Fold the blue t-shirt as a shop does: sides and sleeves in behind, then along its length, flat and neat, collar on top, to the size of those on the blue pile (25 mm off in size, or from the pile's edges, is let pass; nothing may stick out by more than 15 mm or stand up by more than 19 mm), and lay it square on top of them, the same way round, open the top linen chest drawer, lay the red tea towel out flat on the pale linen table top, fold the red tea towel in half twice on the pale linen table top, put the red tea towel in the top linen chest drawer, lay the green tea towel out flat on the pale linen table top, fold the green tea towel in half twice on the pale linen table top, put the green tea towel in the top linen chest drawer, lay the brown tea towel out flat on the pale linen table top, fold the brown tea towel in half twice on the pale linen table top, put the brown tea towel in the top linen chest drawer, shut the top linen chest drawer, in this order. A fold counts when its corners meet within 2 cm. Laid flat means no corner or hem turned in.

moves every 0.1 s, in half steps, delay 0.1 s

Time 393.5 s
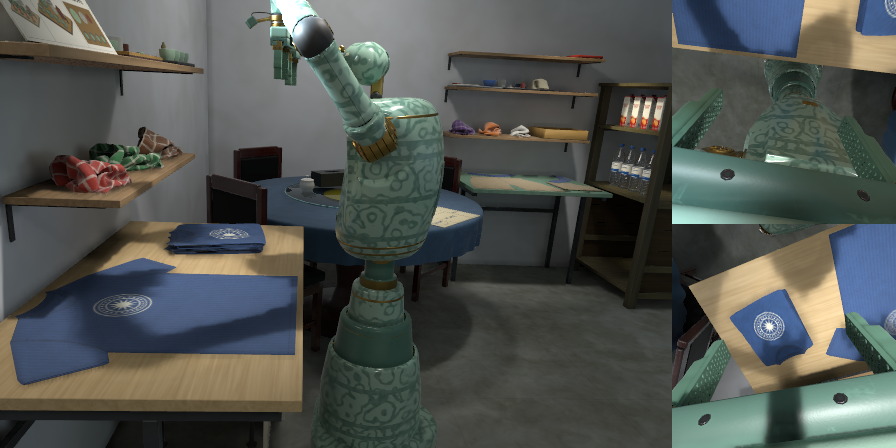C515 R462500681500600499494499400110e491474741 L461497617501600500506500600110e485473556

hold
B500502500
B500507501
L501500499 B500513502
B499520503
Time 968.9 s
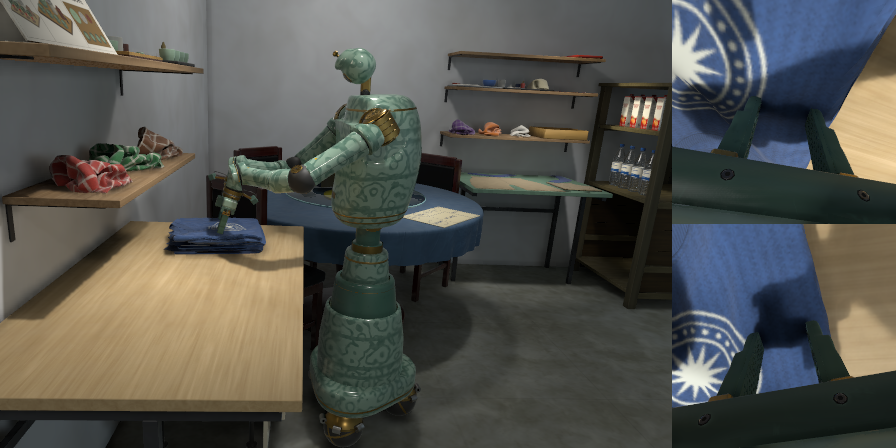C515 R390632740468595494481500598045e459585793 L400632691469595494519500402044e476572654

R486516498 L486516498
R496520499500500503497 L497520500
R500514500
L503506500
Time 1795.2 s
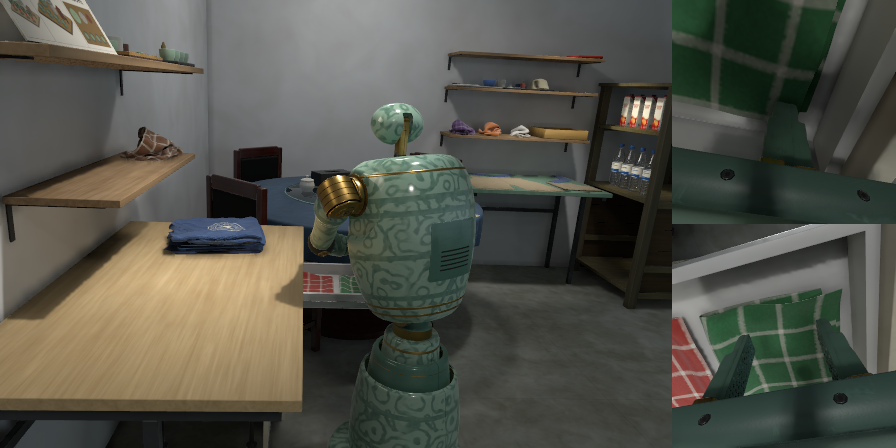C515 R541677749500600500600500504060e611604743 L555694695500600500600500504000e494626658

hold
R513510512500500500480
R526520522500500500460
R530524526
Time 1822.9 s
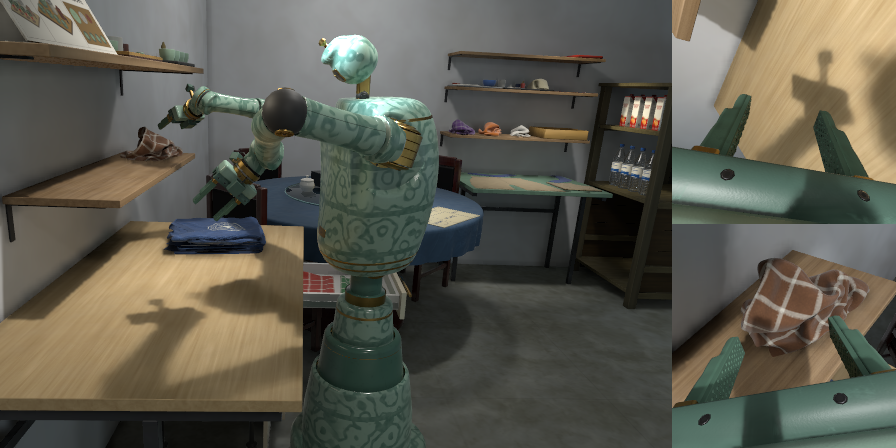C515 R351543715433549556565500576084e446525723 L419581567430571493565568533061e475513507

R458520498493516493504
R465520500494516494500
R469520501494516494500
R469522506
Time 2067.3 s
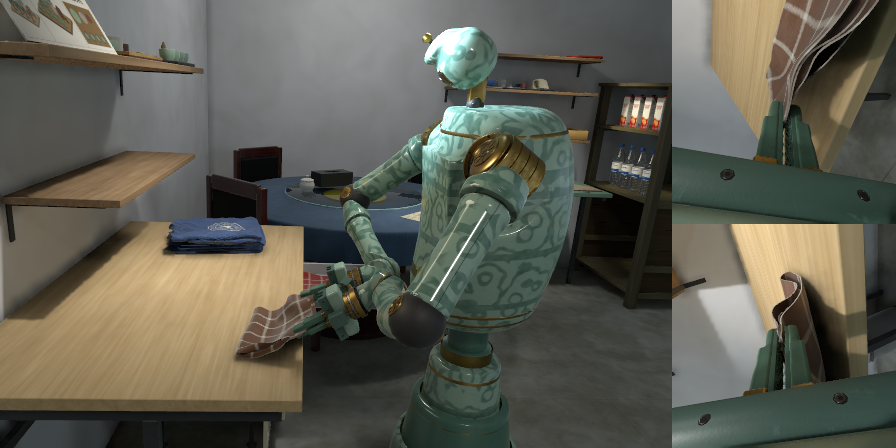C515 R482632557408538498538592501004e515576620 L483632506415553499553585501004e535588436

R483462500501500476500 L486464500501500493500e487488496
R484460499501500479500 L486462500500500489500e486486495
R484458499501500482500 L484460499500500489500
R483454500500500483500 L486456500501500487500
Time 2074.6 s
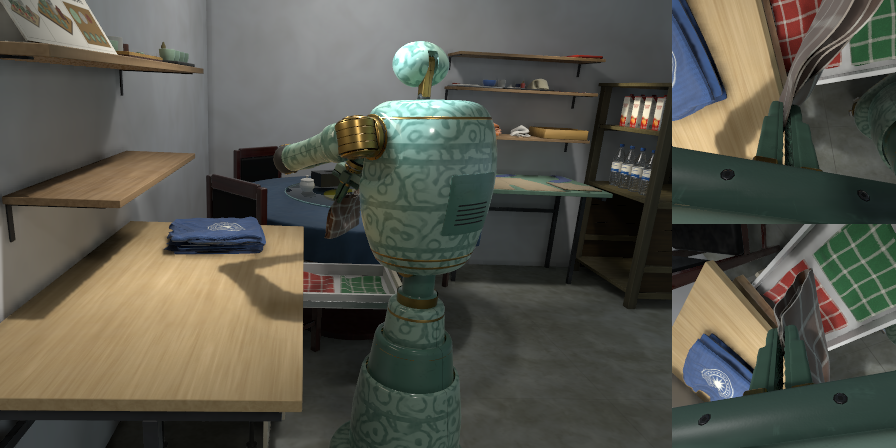C515 R529599739466593515585537462004e618534737 L508599692465592515584538462004e466553646

R506498520494474483500 L550498503494474483500e528476529
R508498518495476485500 L550498506495476482500e526488522
R509500517497476483500 L548498507495476482500e525496518
R507500515497478483500 L547498506497478483500
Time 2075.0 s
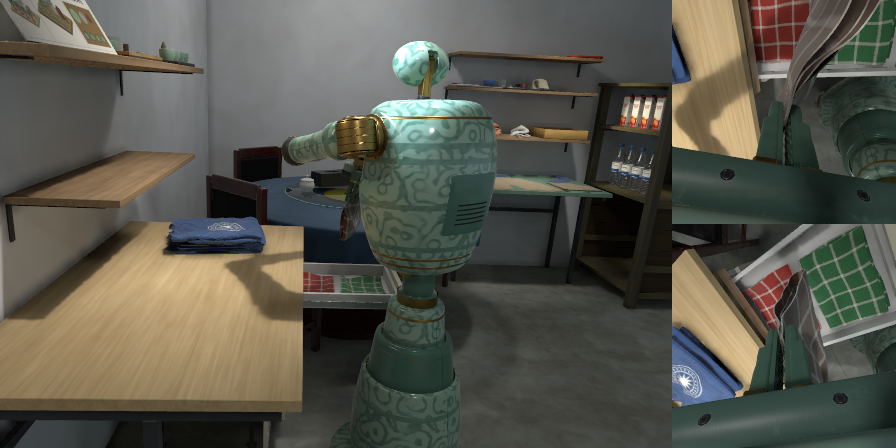C515 R530599743475597506594525477004e615533738 L518598694475597506594526477004e472549651

R506500514498478484500 L544500506498478484500
R505498513500480486500 L541500506500480486500
R504498510498482487500 L538500506500482486500
R504498510498482487500 L536498506500482486500
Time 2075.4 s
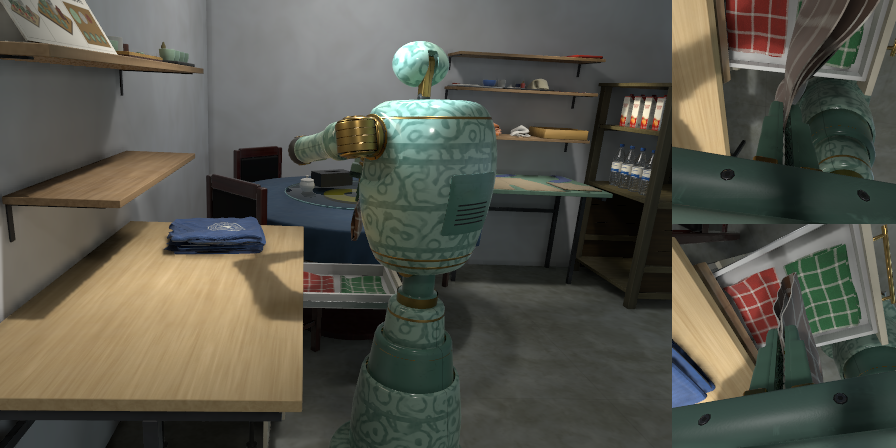C515 R531599746485599501598515491004e611532738 L527599695484599501598516491004e476550654

R506500508500484489500 L533498506500484489500
R504500507501486490500 L530498506501486490500
R503500506503488491500 L524500506500488492500
R501498501 L514500502500494494500
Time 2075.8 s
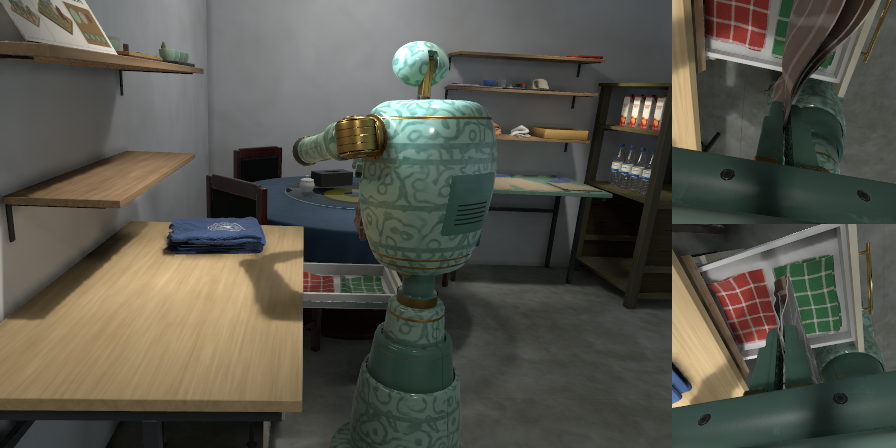C515 R532599748492600500600508502004e607532738 L533599697492600499600508502004e480550655

R500498500500498497500 Le501510499
hold
R501500499
hold
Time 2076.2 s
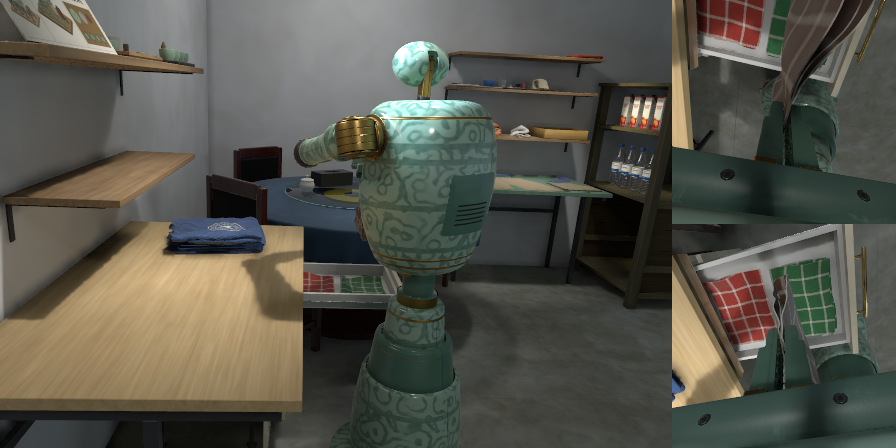C515 R532599748493600500600507503004e606532738 L534599697493600500600507502004e480551655

R501504499 L500502500500498500500e496492502
R500512500e503522503 L500512500e490480507
R500526500e504544504 L500524500e488480510
R500538500e504556507 L500536500e486488512
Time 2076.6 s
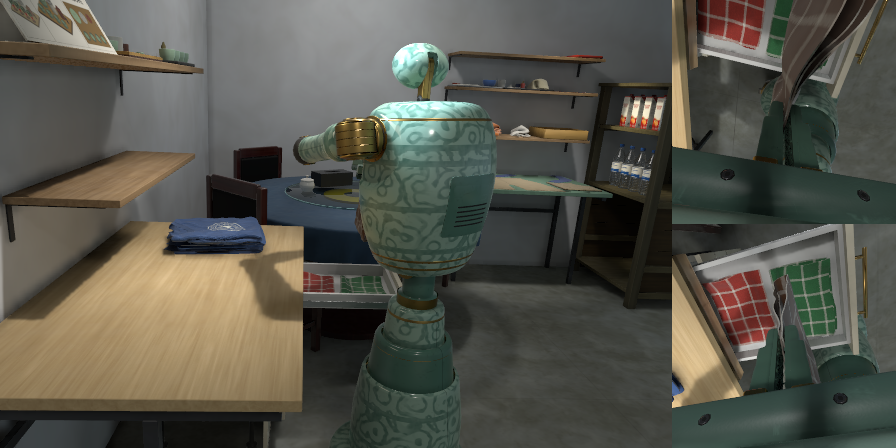C515 R532602748493600500600507503004e607536738 L534602697492600500600508503004e479549657

R500546500e503560508 L500546500e488500513
R500556500e503568508 L500556500500500497500e490512513
R500552500e503562508 L500550500e493516513
R500544500e502552510 L500542500e493518513
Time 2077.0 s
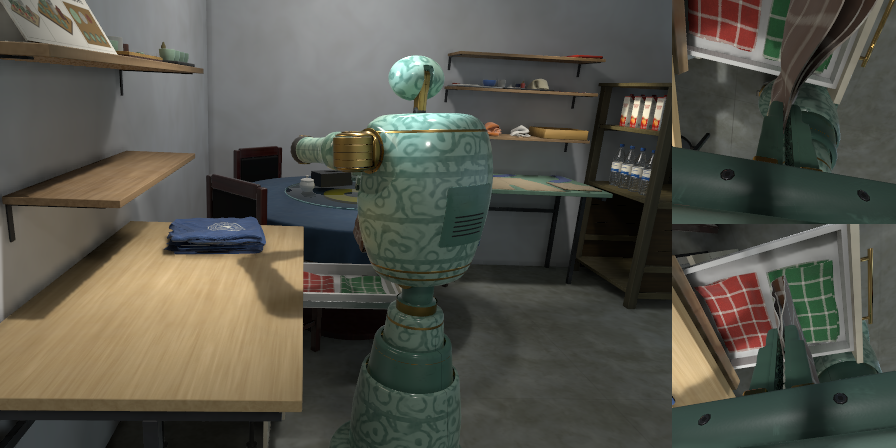C515 R532613748494600500600506503004e607550740 L534613697493600499600507503004e477550659

R501542499e502552510 L501542499e495522514
R501544499e502554510 L501544499e495524514
R500542500499500499500e502552510 L499542499e496524513
R499540499e499548510 L500538500e496522513
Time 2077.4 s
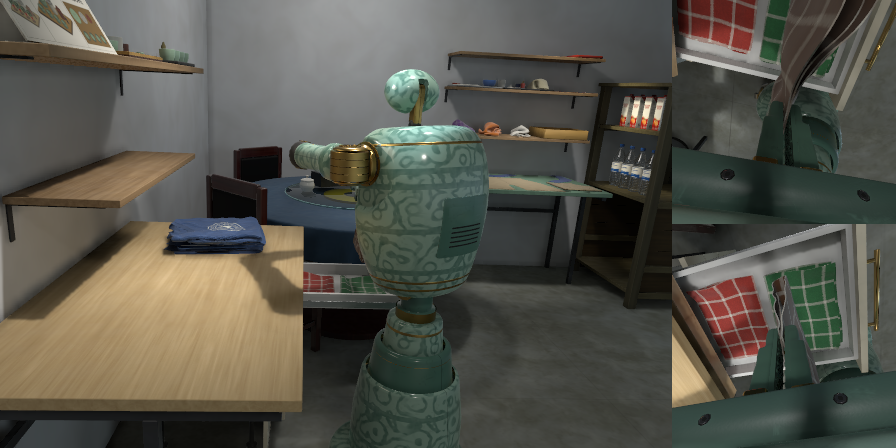C515 R532622748494600499600506503004e608561742 L534622697494600499600506503004e475555662

R499538499e502546510 L501538499e498522514
R501538499e503546511 L501540499e498524514
R501540499e503550511 L501540499e498524514
R500540500e503550511 L501540499e498522514
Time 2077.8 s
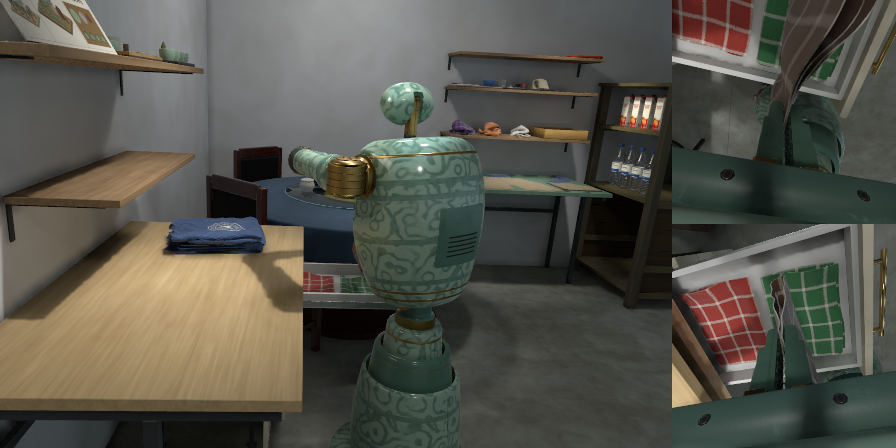C515 R532631748494600499600506503004e608571744 L534631697494600499600506503004e475560665

R501540499e503548511 L499540499e499520516
R501540499e503548511 L500540497e499518516
R500536497e503548511 L501536499500500500500e502514516
R500524500e503540511 L501526499e503506514
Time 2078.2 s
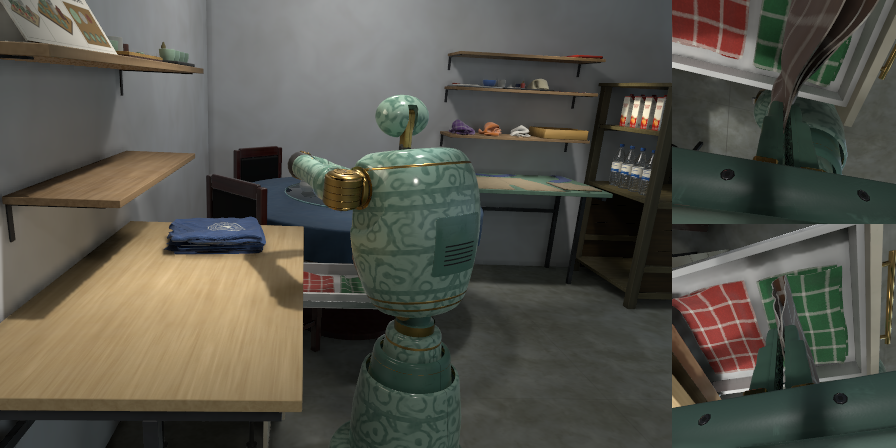C515 R532640748494600499600506503004e608582747 L534639697494600499600506503004e474564668

R501512499501498501500e503526508 L501514499e504494510
Re503512506 Le504488504
hold
hold
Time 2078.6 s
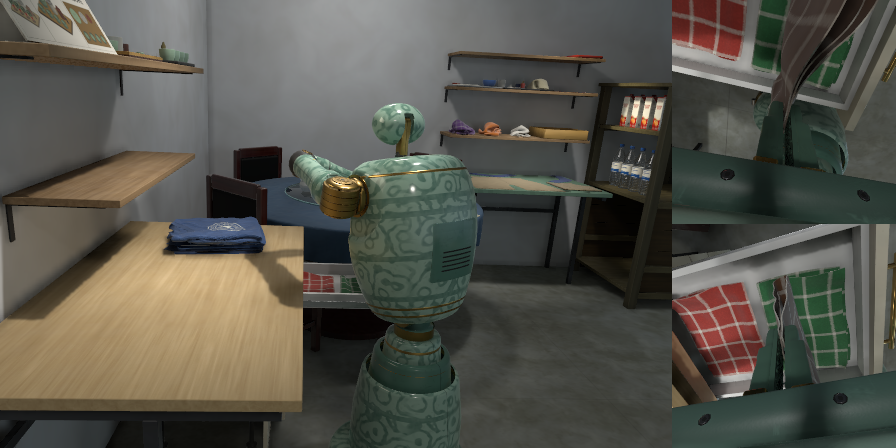C515 R532641748493600500600507503004e609585748 L534641697493600499600507503004e475562670

hold
hold
L499500499501500501500
hold
R504502498 L504504498
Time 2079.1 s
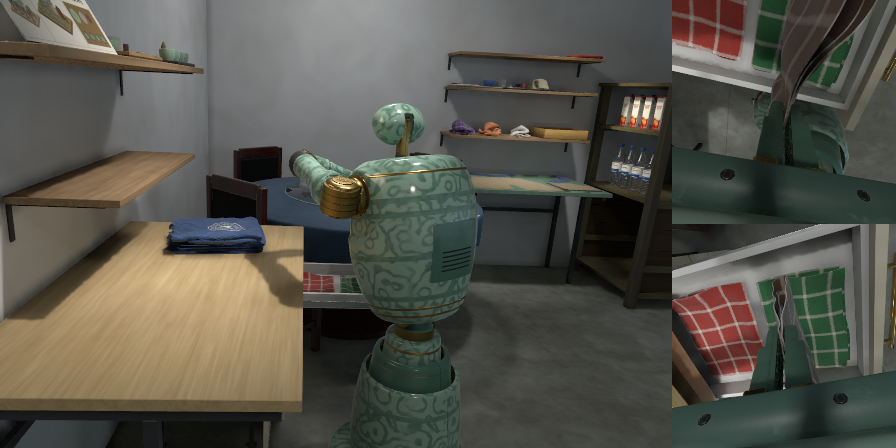C515 R532641748493600500600507503004e609585748 L534641697493600500600507503004e475562670

R514508497 L513512498
R521512495 L520518497
R522514494 L521518495
R521514495500502497500 L521518495
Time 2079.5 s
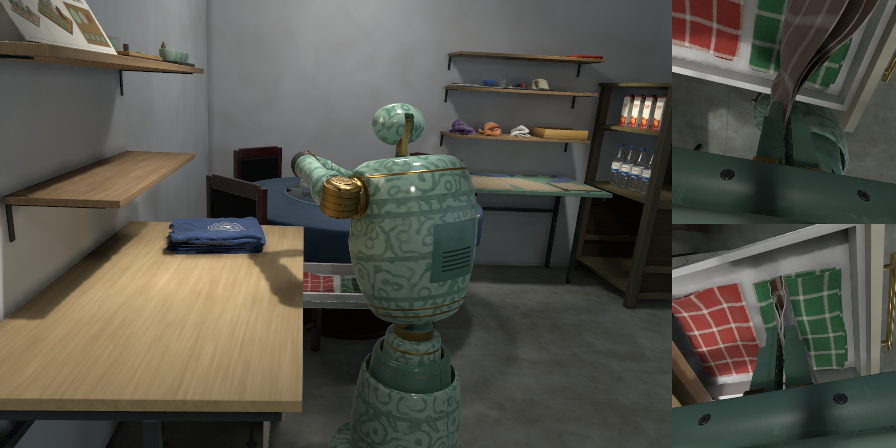C515 R535643747493600500600507503004e612586747 L537644697493600500600507503004e478564671

R523512497 L520518497500500497500
R523512497 L520518497
R523510497 L520516497501498499500
R521510495 L520514497
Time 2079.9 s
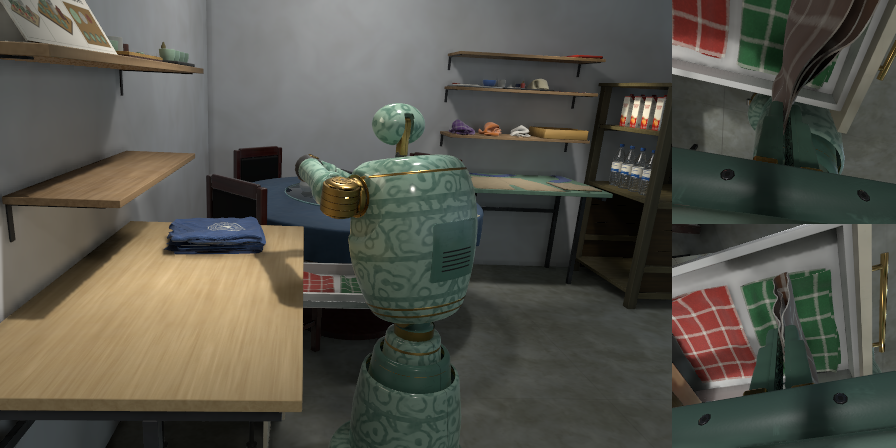C515 R540646747494600500600506502004e616587747 L541648696494600500600506503004e482567673

R521508495 L520512497501500499500
R520508497 L520510497
R520506497500500497500 L518510498
R521506498 L518510498
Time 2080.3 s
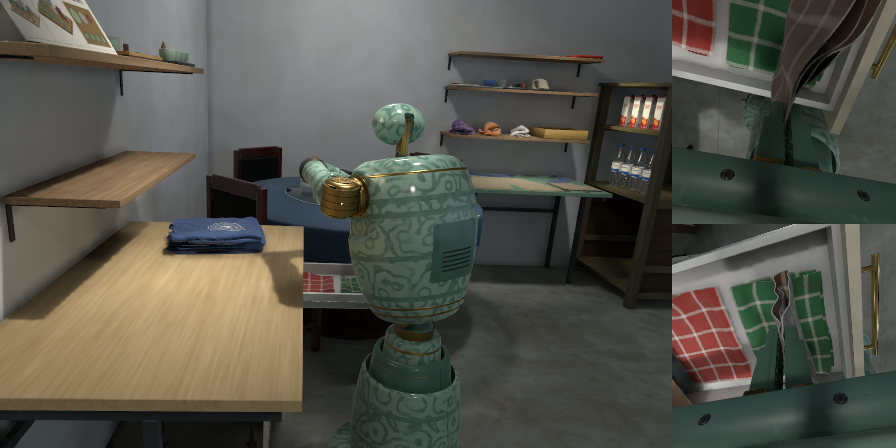C515 R544648746494600500600506502004e620588746 L545650696494600500600506503004e485569674

R521506498 L520508497500500497500
R521506498500500497500 L521506498
R520504499 L520506499500500497500
R518504498500500497500 L521506498500500497500
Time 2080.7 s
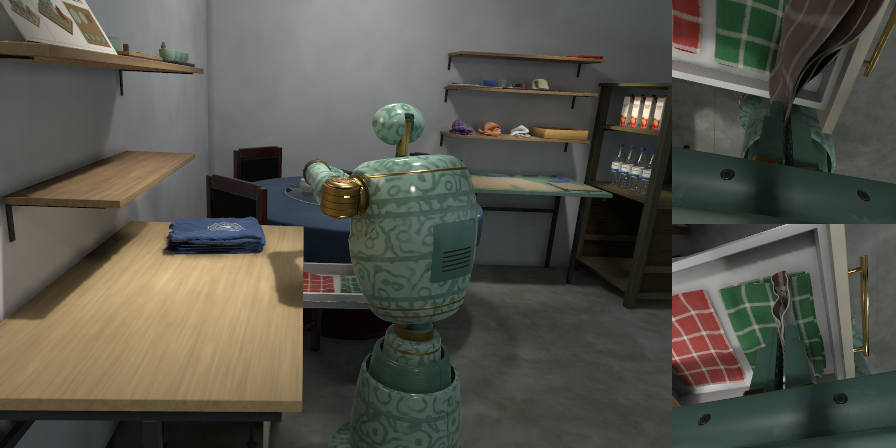C515 R549649746496600500600504502004e623588745 L549652695495600500600505503004e488571675

R518504498 L520506497501500496500
R520502499500500497500 L518504498
R518502498 L517504500500500497500
R517500500500498497500 L517502500
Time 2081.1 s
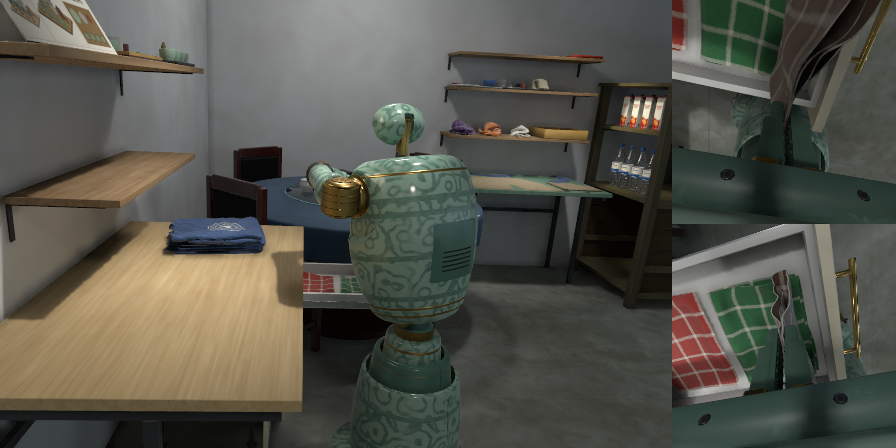C515 R553650746497600500600503502004e626587744 L553654695497600500600503503004e490572675

R517500500 L516500498
R514500500500500497500 L514500500501500499500e507510501
R513500498 L514500500e506518500
R513500498 L514500500e506520500
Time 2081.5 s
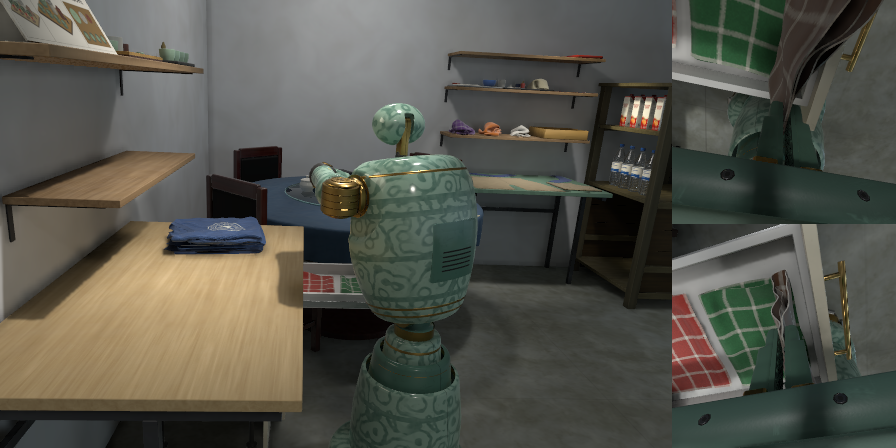C515 R556650746499600500600501503004e629587743 L556654695498600500600502503004e492575676

R514500500 L514500500e503518500
R514500500 L513500498500500497500e504516501
R511498500500500497500 L511500500e504508501
R511498500 L511498500e507504501
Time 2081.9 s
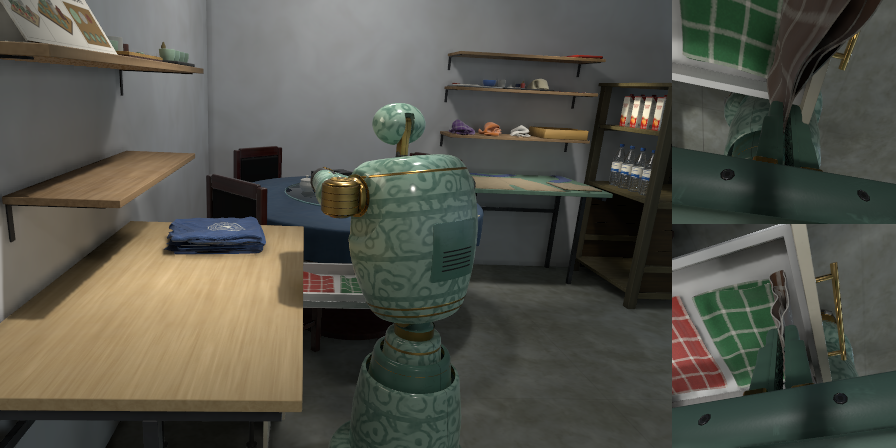C515 R559651746499600500600501502004e631587743 L559654695499600500600501503004e493578676

R510500498 L510498498
R507500498 L508500500
R504498498
hold
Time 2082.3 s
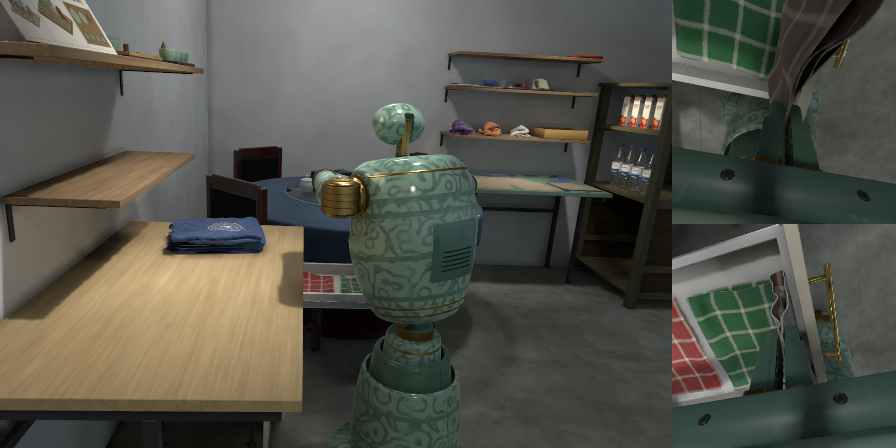C515 R560651746500600500600500502004e632586742 L561654696499600500600501503004e495578676

hold
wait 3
R496498499 L497496497
R493496496 L493494496
R491494495 L491492495
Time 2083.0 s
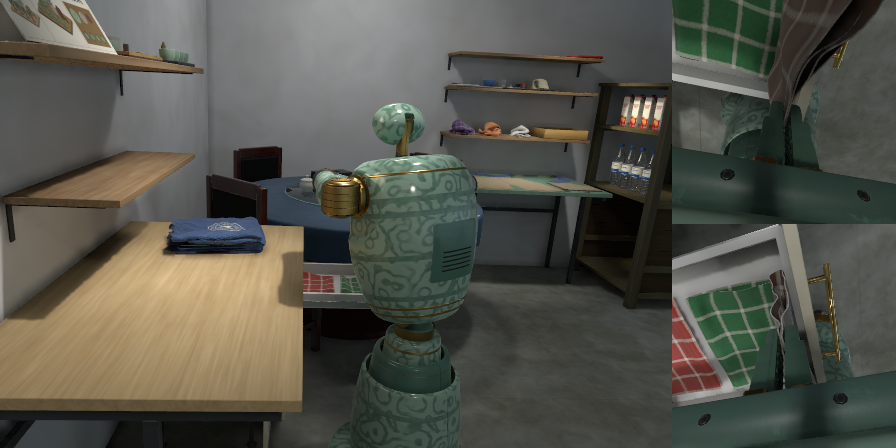C515 R560650746500600500600500502004e631586742 L560654695499600501600501503004e494577676

R491494495 L491494495
R490496496 L490496496
R490498496 L490498496
R490498496 L487498496
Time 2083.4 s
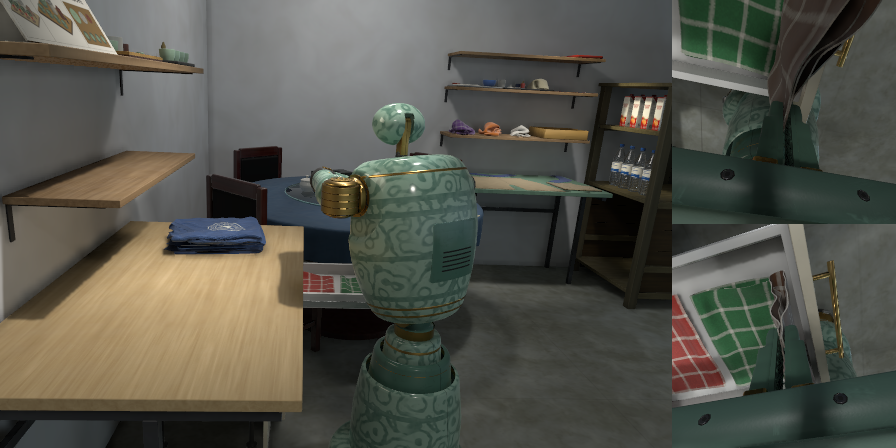C515 R558650745500600500600500502004e629586743 L558653695499600501600501503004e492577676

R487500496 L487500496
R486500495 L486502495
R483502495 L483502495
R483502495 L484502496
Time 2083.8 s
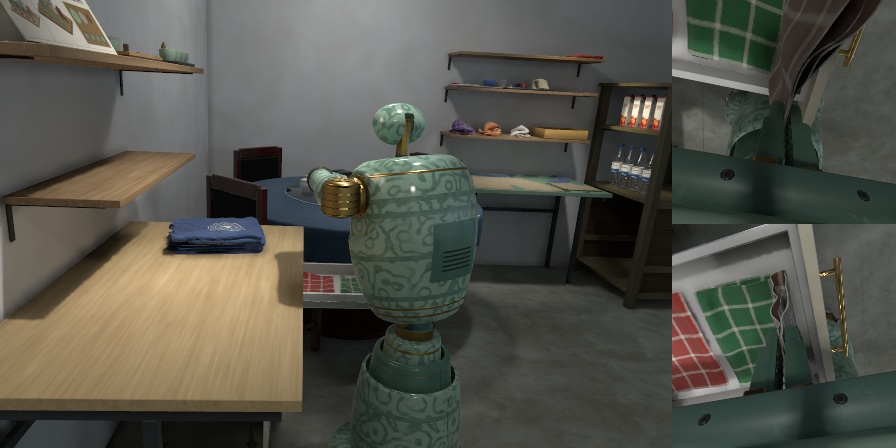C515 R555650744500600500600500502004e626587744 L555653694499600501600501503004e489576675

R486502495 L486502495
R490502496 L490502496
R494502497 L493502499
R497504500 L496504499
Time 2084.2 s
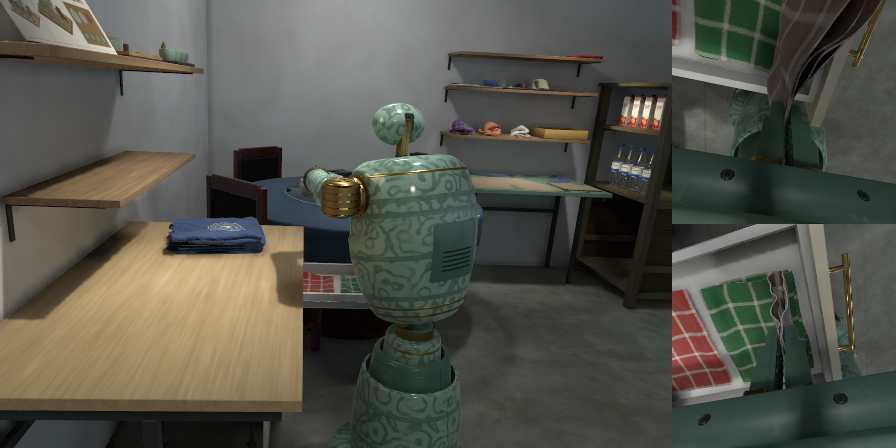C515 R552651743500600500600500502004e624588745 L553654693499600501600501503004e487577674

R499504499 L499506499
R500504500 L501506499
R501506499 L501506499
R501506499 L501506499
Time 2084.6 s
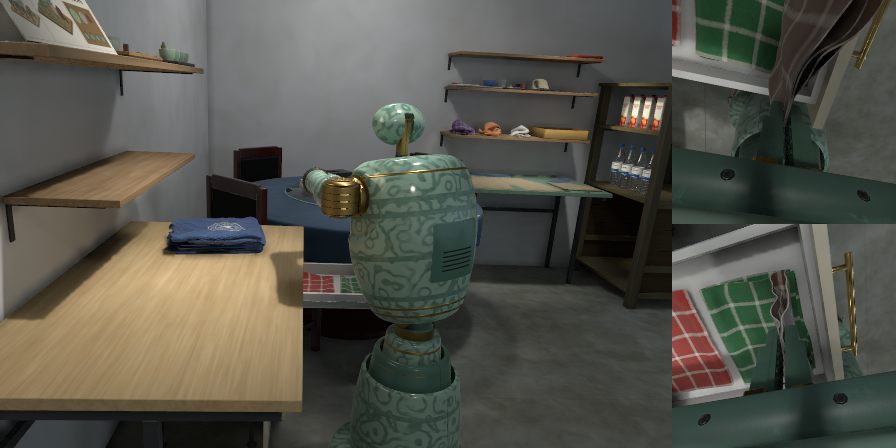C515 R552652744500600500600500502004e624588745 L552655693499600500600501503004e487577674

R501506499 L500506500
R500504500 L500504500
hold
hold
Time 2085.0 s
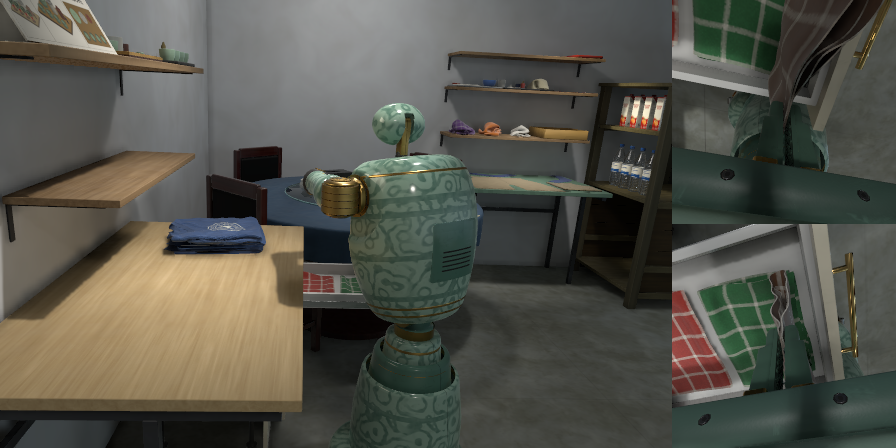C515 R552653744500600500600500502004e624589745 L552656693499600500600501503004e487578674

hold
hold
hold
R501498499 L503502500
R504498498500500503500 L506502500
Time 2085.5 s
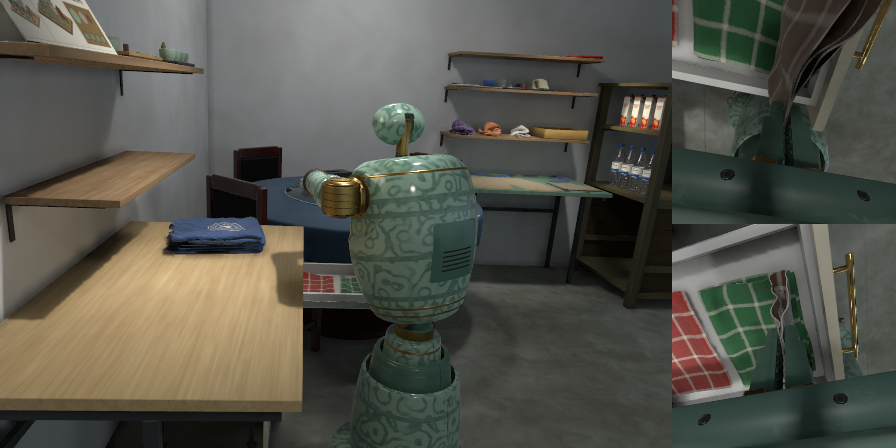C515 R552653744500600500600500502004e624589745 L552656693499600501600501503004e487578674

L507502498500498503500
R506498500 L508502497
R507498498 L510500498
R507500498 L508500500
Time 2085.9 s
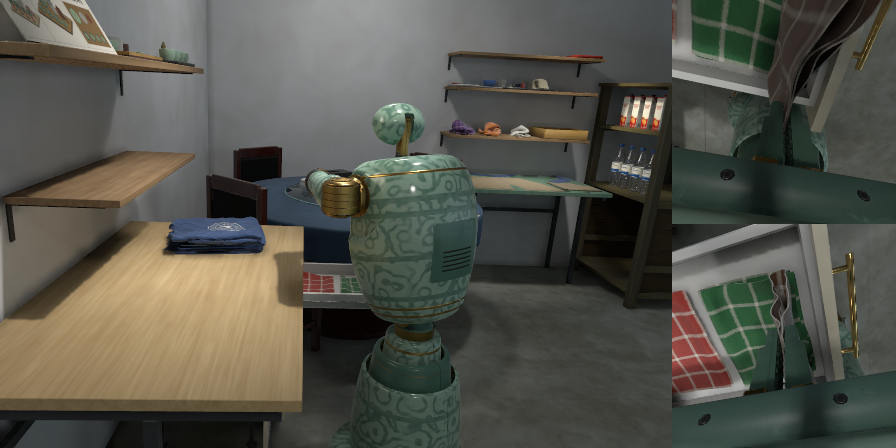C515 R553653744499600500600501502004e626589744 L554657693498600500600502504004e489578675

R507500498 L508498500
R508498500500500503500 L510500498
R508498500 L511498500
R508498500 L511498500500500503500
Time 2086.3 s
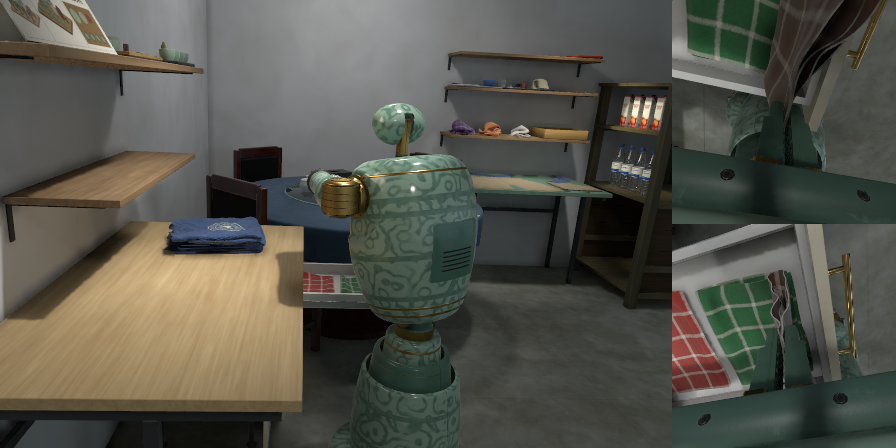C515 R555653744497600500600503502004e628589743 L556657693498600500600502503004e491578675

R507498498 L508498500e510508501
R510498498 L508500500e504518498
R510498498 L510500498e504520498
R508498500 L510500498e506516500
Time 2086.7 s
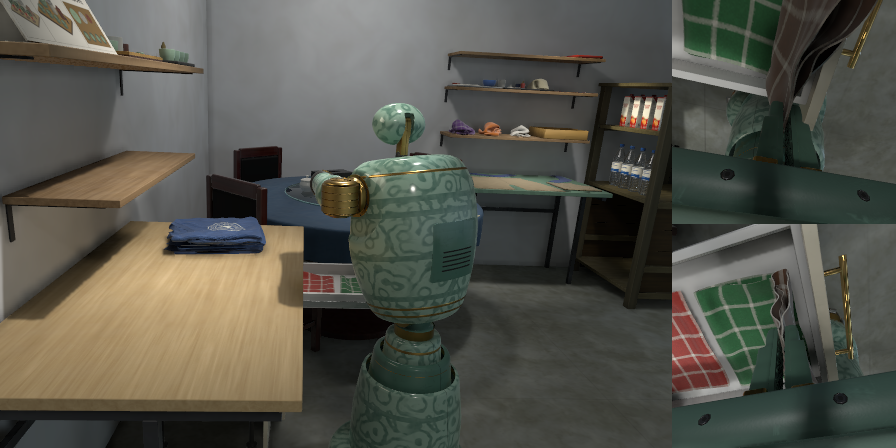C515 R556653744497600500600503502004e630588743 L558657693497600500600503503004e493581675

R510498498 L511498500e510510501
R511498500 L511498500e510504501
R511498500 L513498498500500500500e510508501
R510498498 L511498500e508514500
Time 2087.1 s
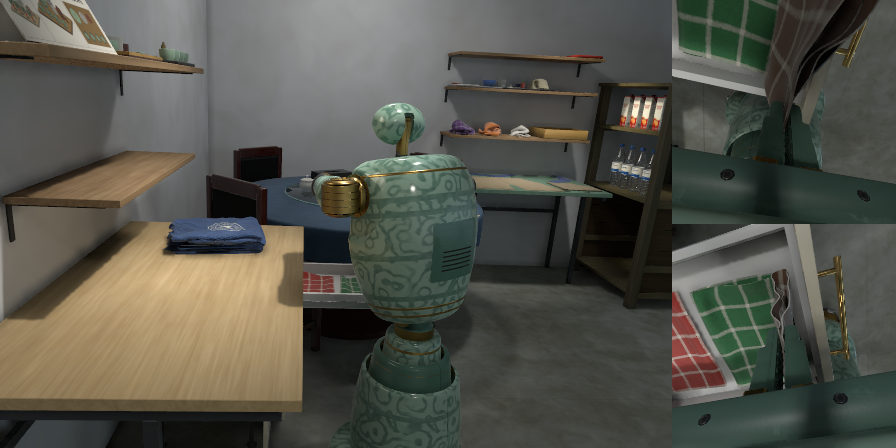C515 R559653744497600500600503502004e632588742 L560657693496600500600504503004e495583676

R506498500 Le506510500
hold
hold
hold
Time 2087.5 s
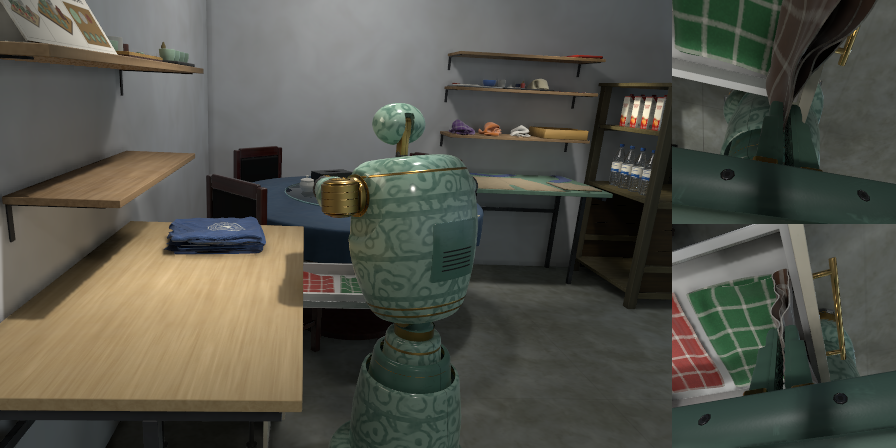C515 R560653744497600500600503502004e633588742 L561657693496600500600504503004e496584675

L501500499
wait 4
R496502499500500506500 L496502499500500506500e501512499
R493506499500500508500 L490504499500500508500e503524497
R490508499500498511500 L487508499500500508500e501526496
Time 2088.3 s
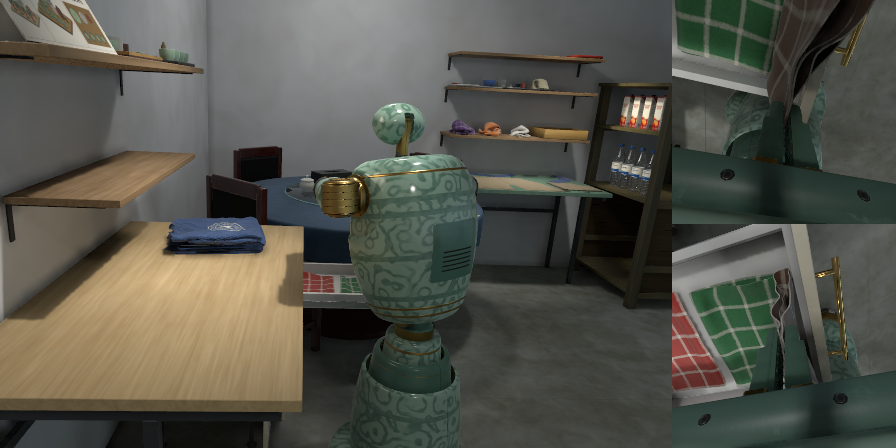C515 R559653744494600500600506502004e633588741 L560657693493600500600507503004e496587675

R489510497500500511500 L484510499500500508500e503522497
R486512500499500510500 L484512499499500510500e503516497
R483516500500500508500 L482514499499498510500e504508498
R480518501502500510500 L479516499502498510500e501504499
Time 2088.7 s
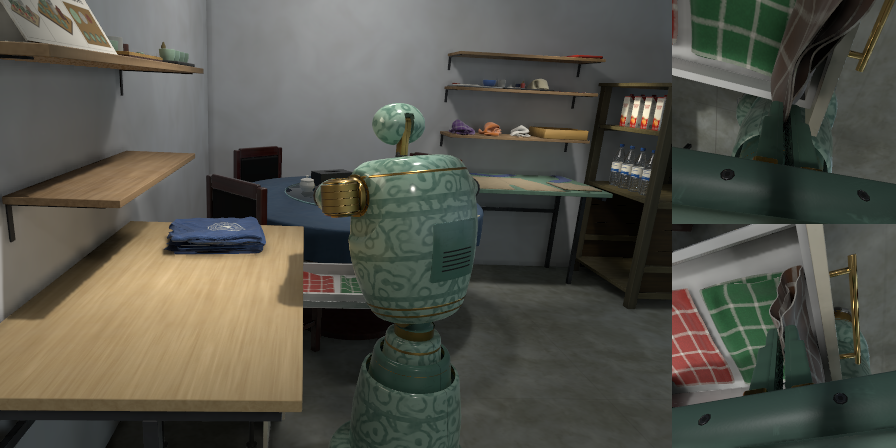C515 R556656744487599499599513502004e634590741 L557660693487599499599513503004e496590675

R479518499500500508500 L476518499502500510500
R479518499 L476518499
R479518499 L477516501500500500500
R477518501501500499500 L477516501500500497500
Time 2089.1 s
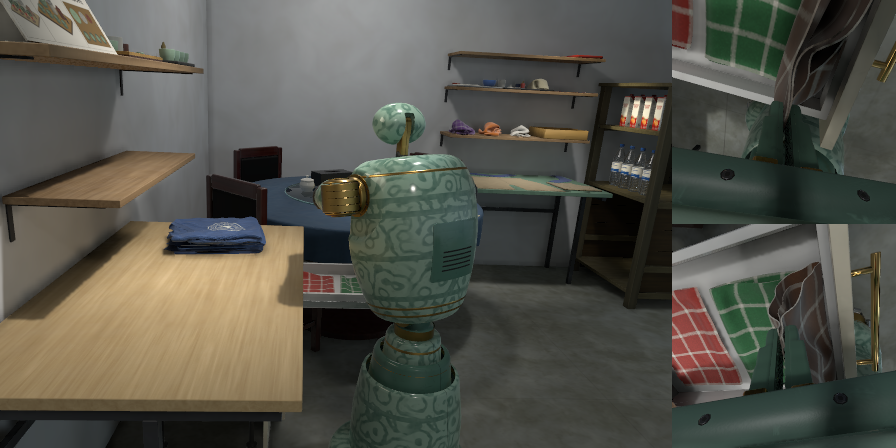C515 R551661744484599499599516502004e631593741 L552664693483599500598517503004e494591674

R477516501500500497500 L476516502500500497500
R477518501500500497500 L475518501500500497500
R476518499500500497500 L475518501500500494500
R475520501501500493500 L476518499500500492500
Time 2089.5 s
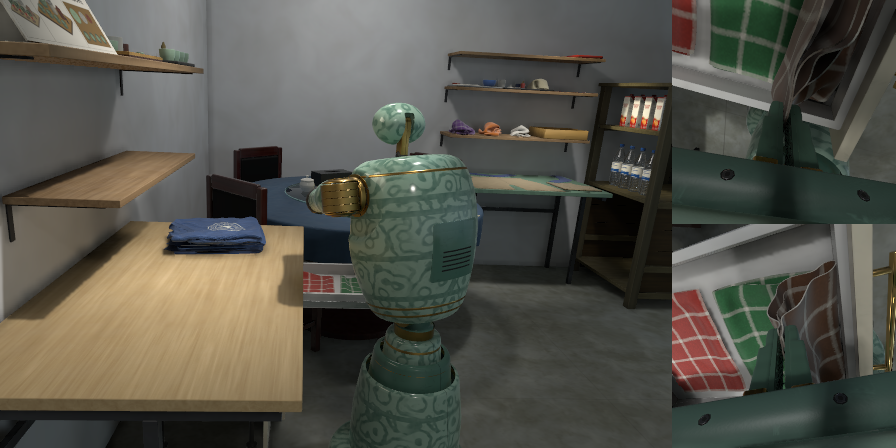C515 R546665744486599499599514502004e625596742 L547668694486599500599514503004e488595672

R475520501501500490500 L477518501501500490500
R475520501501500487500 L476518502500500489500
R475520501501500487500 L476518502501500487500
R475520501501500487500 L477518501501498487500
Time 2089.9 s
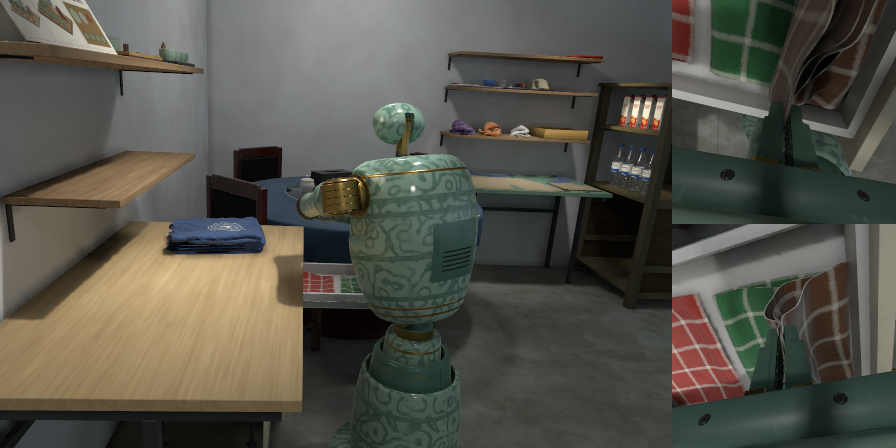C515 R541669744495600500600505502004e614599744 L542672694494600500600506503004e480599668

R475522501501500487500 L477518501501498487500
R475522501501500487500 L476518502500500486500
R475522501501500484500 L476520502501500484500
R476522502501500484500 L477520501502500483500
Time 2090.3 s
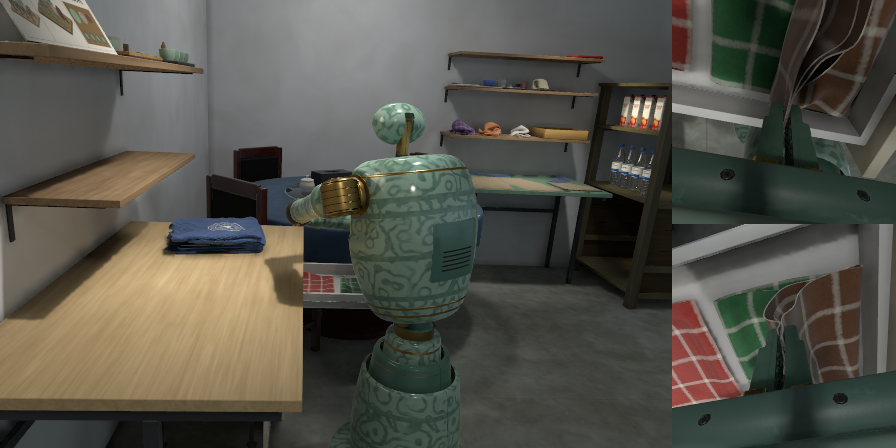C515 R535674745505600500600495502004e603601744 L537676694504600500600496503004e472604662

R477522501501500484500 L477518501502500483500
R477520501501500484500 L479518502501500484500
R480520501501498484500 L480518501501500484500
R480518501501500487500 L482516502501500487500
